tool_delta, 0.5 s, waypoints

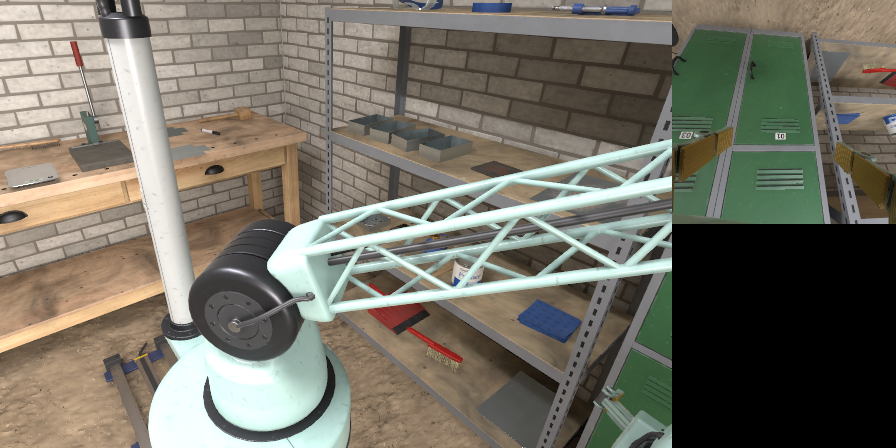R 640 730 515, 63 50 59, -62 -13 77, 176. Base. Camera 967, 0 48 88, 100 -1 0

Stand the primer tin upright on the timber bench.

R486641531466507438493
